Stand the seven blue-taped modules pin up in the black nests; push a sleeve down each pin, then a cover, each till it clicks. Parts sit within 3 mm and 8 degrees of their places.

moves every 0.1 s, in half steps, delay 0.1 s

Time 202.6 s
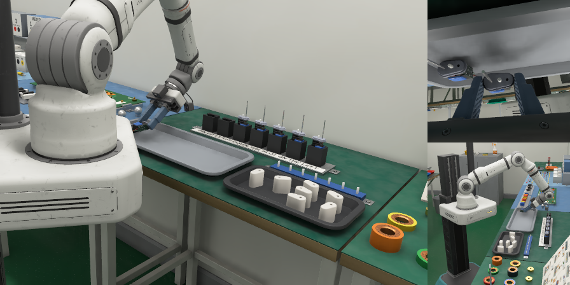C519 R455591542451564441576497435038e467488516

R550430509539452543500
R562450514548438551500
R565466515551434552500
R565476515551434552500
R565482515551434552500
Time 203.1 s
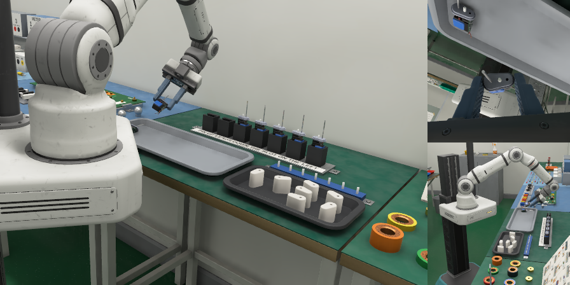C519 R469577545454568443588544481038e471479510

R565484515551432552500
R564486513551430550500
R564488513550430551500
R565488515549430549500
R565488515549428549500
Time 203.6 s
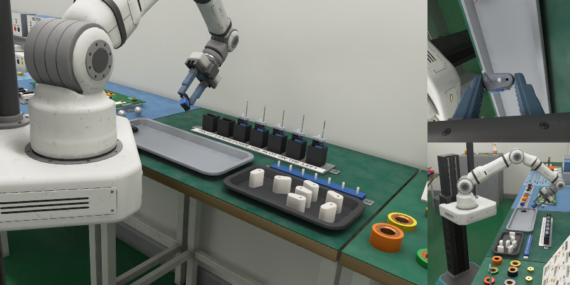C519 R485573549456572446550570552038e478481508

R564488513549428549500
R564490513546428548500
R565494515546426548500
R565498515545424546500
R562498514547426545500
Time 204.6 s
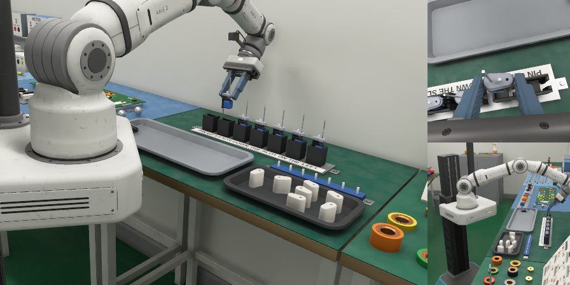C519 R515572555461578451427506568038e492495508

hold
R500500500
hold
hold
R498508501503500501500
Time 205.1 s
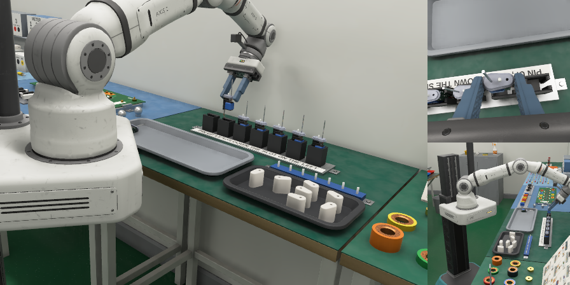C519 R515573555462579452425504566038e492496508

R498516501504500500500
R498526501
R500532500
R499534498
R500530500
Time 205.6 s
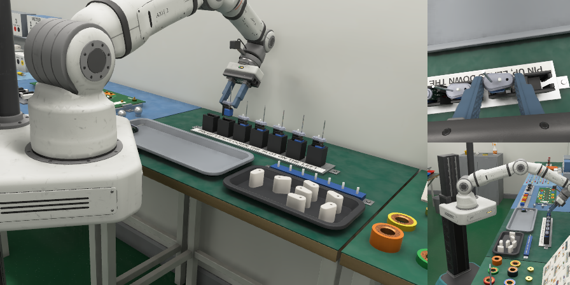C519 R515578556462580453425503566038e492497509

R500526500
R498526501
R500522500
R500516500
R500508500
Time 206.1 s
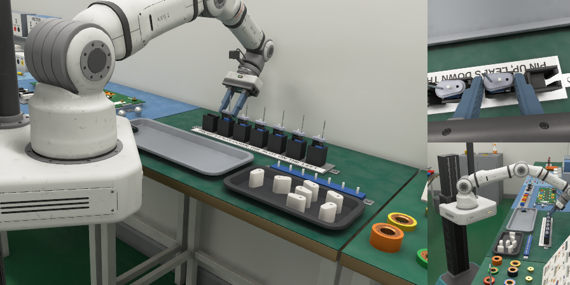C519 R515585556462580453425503566038e493501510

hold
hold
R499502498500500500510
R499502498500500500509
hold
hold
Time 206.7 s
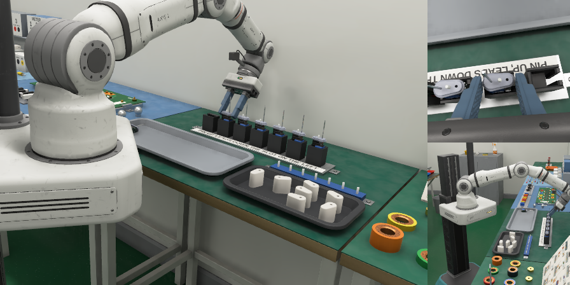C519 R515586556462580453425503566044e493502510

R500498500
hold
hold
R500500500
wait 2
R500486500
R500466500
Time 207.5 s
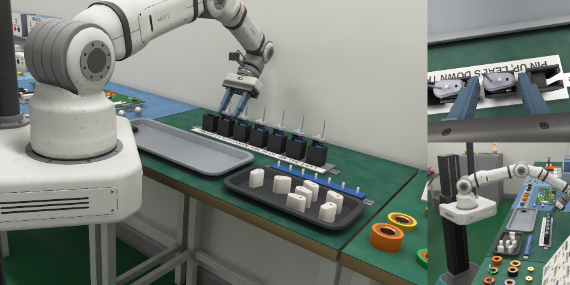C519 R515586556462580453425503566047e493502510

R498434501502502499500
R495412498498506496500
R474406498486524487500
R451418497473546476500
R432450496461564464500
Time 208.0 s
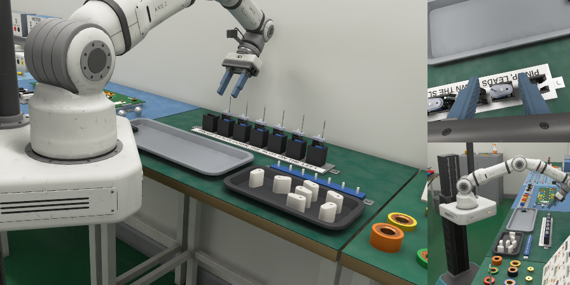C519 R512568555462580453433511573047e491491507

R426478494455572458500
R422502494454574457500
R423508496455574454500
R422520494452574453500
R422530494452574453500
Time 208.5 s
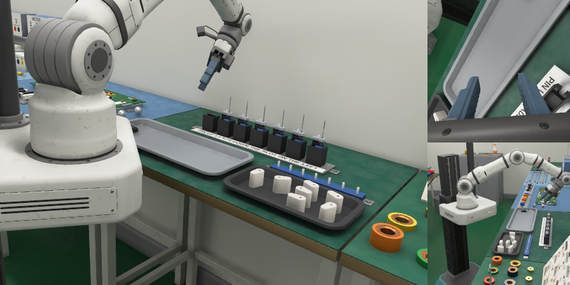C519 R493564554460576449498555583047e481482507

R422540494451572451500
R422540494451570451500
R422542494452570449500
R422542494452570449500
R422540494451568447500
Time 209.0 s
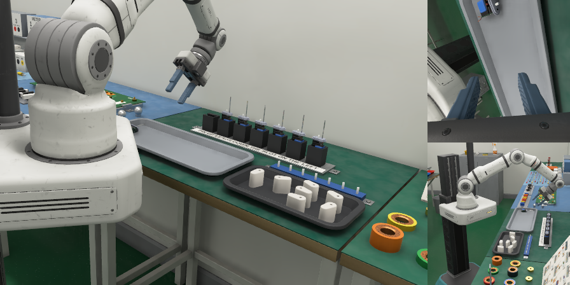C519 R475573553458571444560568542047e473482511

R423540496449566448500
R423542496448566446500
R423542496450566445500
R426540494453562446500
R434538495457554453500
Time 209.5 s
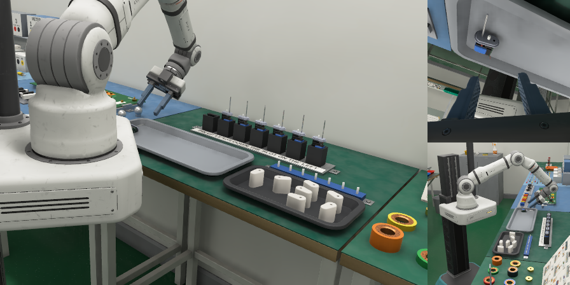C519 R453585552456566439589528465047e464487516

R452532496469538467500
R472526499482524480500
R490514498493512490500
hold
hold
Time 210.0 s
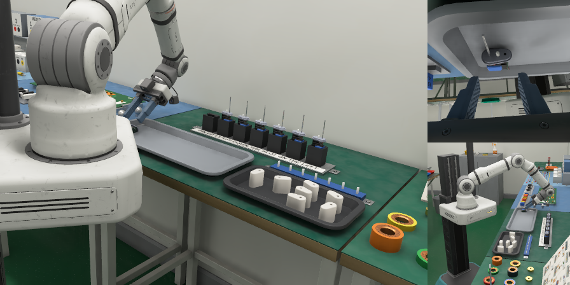C519 R445591551454564438580500441047e459492519

R500512500
R500524500500498500500
R500532500
R500530500
R500524500
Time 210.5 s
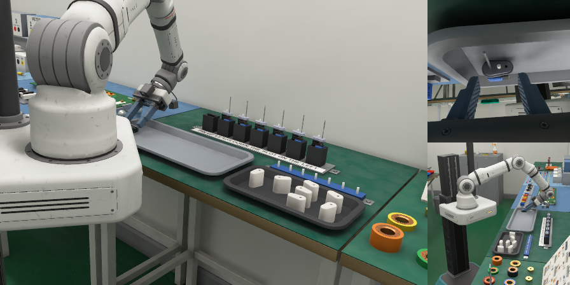C519 R445596551455563437581500441047e459495520

R500518500
hold
R500504500
hold
R500500500500500500484
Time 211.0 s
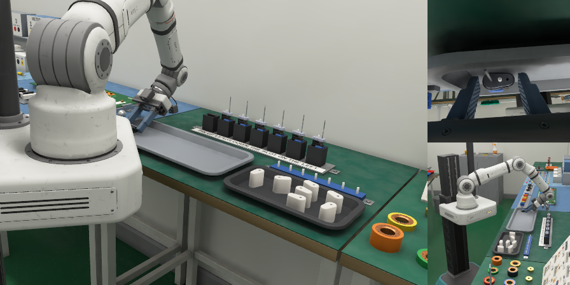C519 R445599551455563437581500441047e459498521

R500500500
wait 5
R500500500500500500504
hold
hold
hold
hold
R500488500
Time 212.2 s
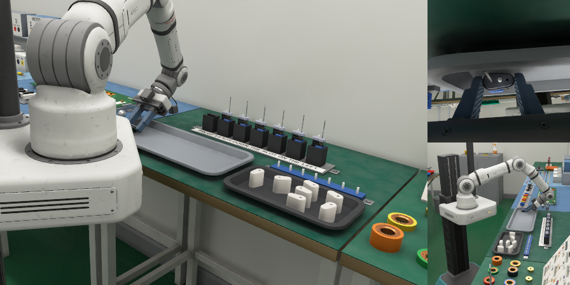C519 R445599551455563437581500441038e459498521

R500472500
R503444501504496503500
R511422503509490509500
R529410507523472526500
R550410512537454544500
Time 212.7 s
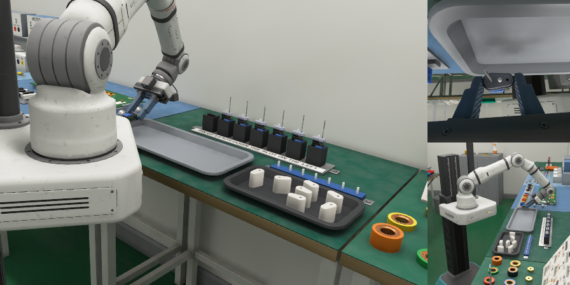C519 R446587551455564438584506445038e459491519

R562420514547440554500
R565434515548436556500
R562456514548434556500
R563476516549434553500
R565492515549434553500
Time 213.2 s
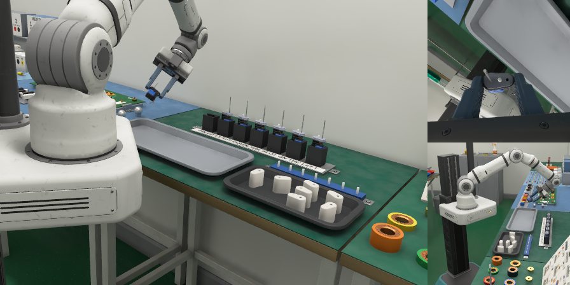C519 R461571555456568442582557505038e465482513

R565498515549432553500
R565500515549430553500
R563500516548430551500
R562500514547430550500
R563500516547428550500
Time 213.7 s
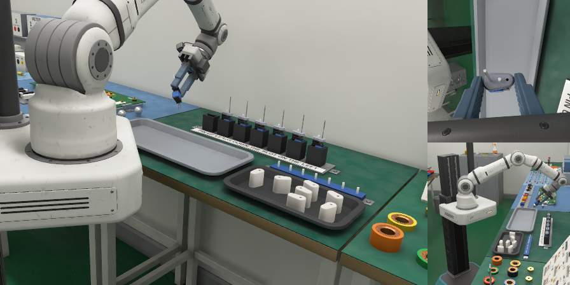C519 R478570559458573445528568568038e473486513

R565502515547428550500
R565502515546428548500
R563502516546426548500
R562500514545426546500
R557502513541432542500
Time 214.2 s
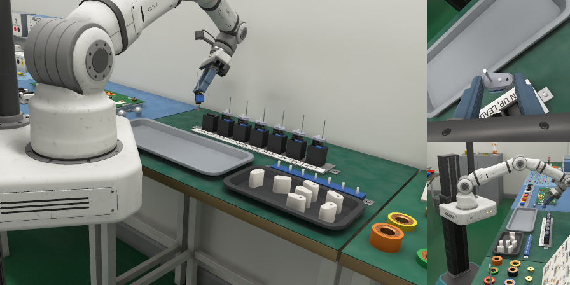C519 R494571563460576449454531583038e481493513

R550504512535442536500
R533508507525458525500
R518510504515476515500
R507508501
R503504501503498501500
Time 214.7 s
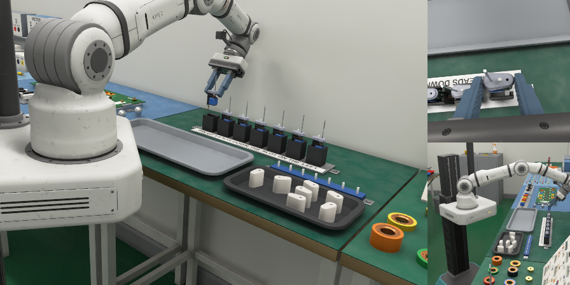C519 R503572565461578452422500563038e486500513

R500500500
hold
hold
hold
R500508500501500497500
R499516498503500496500
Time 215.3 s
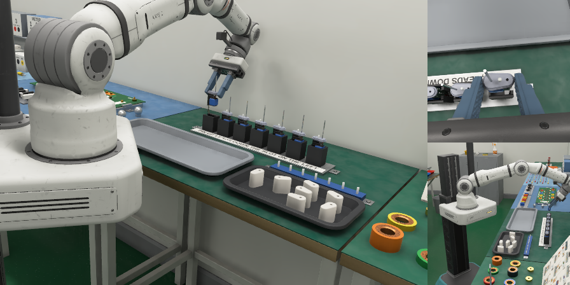C519 R503573565461579452422499562038e486500513

R497526499
R500532500
R500534500
R500530500
R499526498
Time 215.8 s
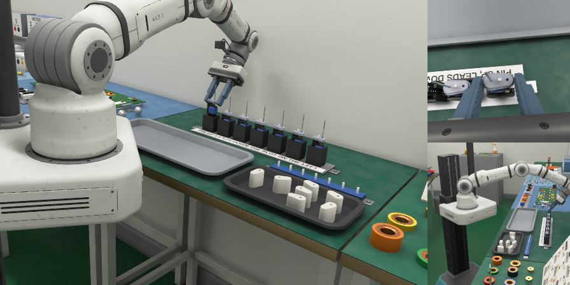C519 R503580565462580453422500562038e486502514

R500526500
R500522500
R500518500
hold
R500504500
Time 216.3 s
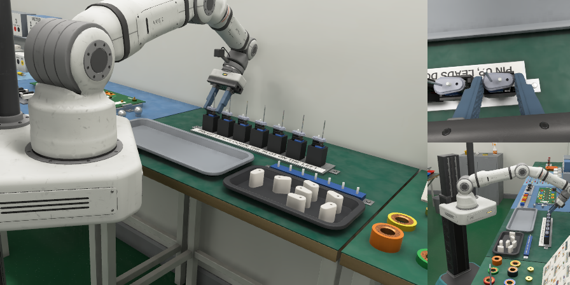C519 R503585565462580453422500562038e486505515

hold
hold
R500502500500500500510
R500502500500500500509
hold
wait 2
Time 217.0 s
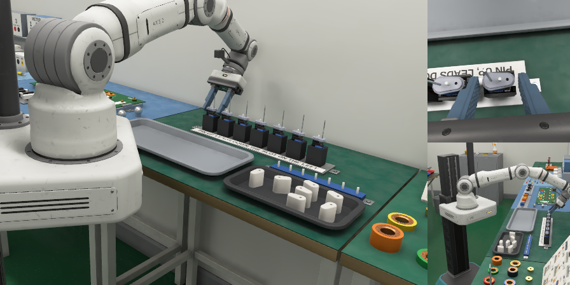C519 R503586565462580453422500562047e487506515

hold
hold
R500480500
R500458500
R500424500
R499400498499502498466
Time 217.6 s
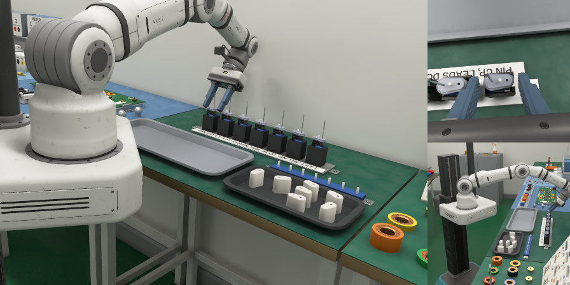C519 R503582565462580453422500562047e486504514

R505384493499508494500
R512386480495520487500
R526412459489542472500
R537442442484562457500
R543472432483574450500
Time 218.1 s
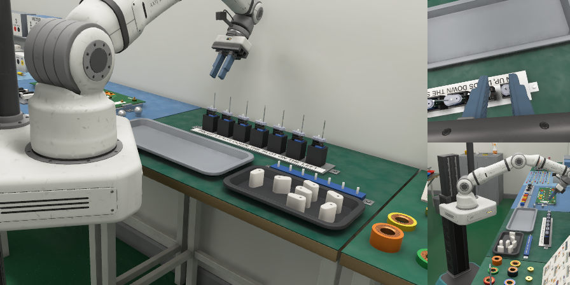C519 R506557561464582456432510573019e485485507

R546492430484580449500
R545510428486582453500
R547522427487584455500
R545534428490586456500
R546544430492586459500
